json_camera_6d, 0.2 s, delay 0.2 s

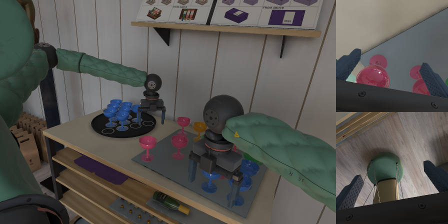R 110 199 541, -6 93 36, 72 29 -63, 110. L -86 53 1081, -6 93 37, 97 -3 23, 108. Base. Camera 611, 6 -93 -37
{"right": {"position": [0.110, 0.199, 0.541], "rotation": [0.693, -0.223, 0.686, 0.718, 0.294, -0.631], "gripper": 0.110}, "left": {"position": [-0.086, 0.053, 1.081], "rotation": [-0.225, -0.375, 0.899, 0.972, -0.027, 0.232], "gripper": 0.108}, "base": [0.000, 0.000, 0.000]}

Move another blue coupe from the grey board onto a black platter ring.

{"right": {"position": [0.110, 0.199, 0.540], "rotation": [0.693, -0.223, 0.686, 0.718, 0.294, -0.630], "gripper": 0.110}, "left": {"position": [-0.018, 0.090, 1.014], "rotation": [-0.179, -0.375, 0.910, 0.982, -0.010, 0.189], "gripper": 0.108}, "base": [0.000, 0.000, 0.000]}
